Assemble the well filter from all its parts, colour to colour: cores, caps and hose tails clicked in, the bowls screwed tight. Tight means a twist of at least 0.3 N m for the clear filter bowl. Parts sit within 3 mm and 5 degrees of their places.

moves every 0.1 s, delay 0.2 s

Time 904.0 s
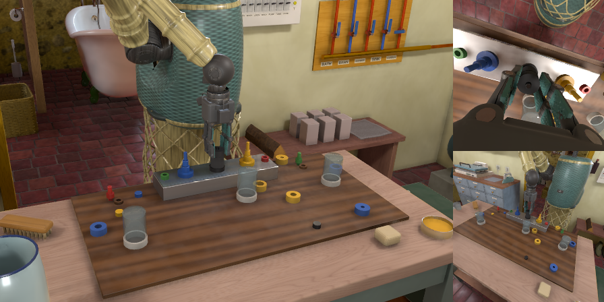C525 R500648583501600499591500542035e411513611

R500501500500500500516
hold
hold
hold
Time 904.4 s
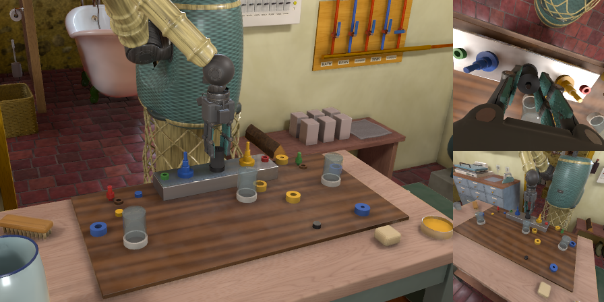C525 R500648583501600499591500542047e411514611

hold
hold
R501488500
R501475500
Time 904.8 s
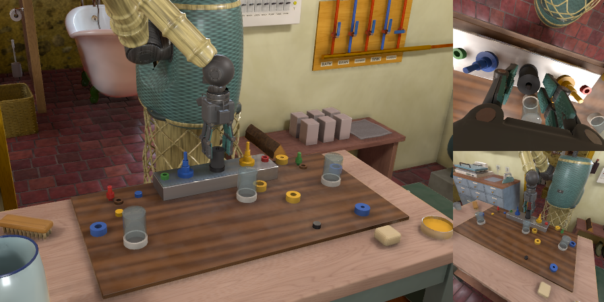C525 R500648583501600499591500542051e411514611

R502463501500501500500e486490513
R505456502e486489515
R513460503501501500500e497489513
R522469504e510490508
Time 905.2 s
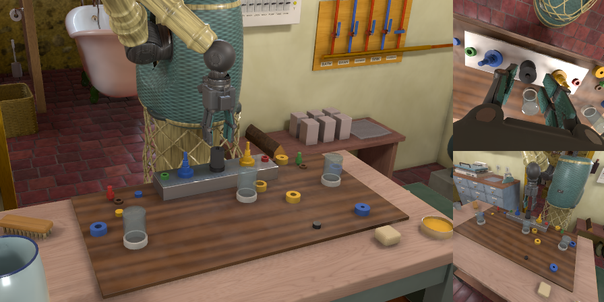C525 R501633584501600499591500541051e406509617

R535483506e525493501
R543494509500501500500e537495497
R548500510e543498495
R550500510500501500503e544500495
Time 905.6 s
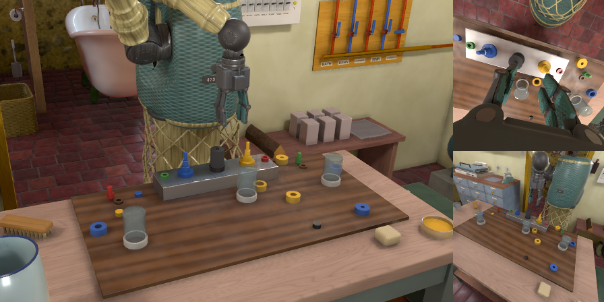C525 R515624587501600500592500540051e416505619

R550500511e544501496
R550500511500501499500e544502497
R550501510e543503498
R550501510499501500500e543504499
